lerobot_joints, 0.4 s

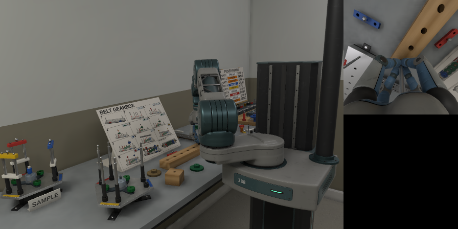R joints 35 104 53 64 0 62 -37, -181 -427 64, 0 0 -100, -20 -98 0, 6, tips 0 -12 156, 13 0 157, 0 13 157, -12 0 157. Torso joints 587. Base. Camera 901 335 492, -74 -64 -22, -65 76 -4
{"j1.pos": 34.7, "j2.pos": 103.9, "j3.pos": 53.2, "j4.pos": 64.5, "j5.pos": 0.1, "j6.pos": 62.2, "j7.pos": -37.0, "grip.pos": 4, "thumb_x.pos": 0.0, "thumb_y.pos": -11.8, "thumb_z.pos": 155.8, "index_x.pos": 13.0, "index_y.pos": 0.0, "index_z.pos": 156.9, "middle_x.pos": 0.0, "middle_y.pos": 12.8, "middle_z.pos": 156.5, "ring_x.pos": -11.6, "ring_y.pos": 0.0, "ring_z.pos": 157.1, "t1.pos": 586.8, "forward.pos": 0.0, "left.pos": 0.0, "turn_left.pos": 0.0}

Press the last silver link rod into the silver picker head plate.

{"j1.pos": 35.3, "j2.pos": 103.4, "j3.pos": 49.6, "j4.pos": 64.3, "j5.pos": 0.0, "j6.pos": 66.0, "j7.pos": -37.1, "grip.pos": 0, "thumb_x.pos": 0.0, "thumb_y.pos": 14.7, "thumb_z.pos": 136.5, "index_x.pos": -28.0, "index_y.pos": 0.0, "index_z.pos": 122.9, "middle_x.pos": 0.0, "middle_y.pos": -26.9, "middle_z.pos": 122.4, "ring_x.pos": 29.2, "ring_y.pos": 0.0, "ring_z.pos": 121.2, "t1.pos": 586.8, "forward.pos": 0.2, "left.pos": 0.0, "turn_left.pos": 0.0}
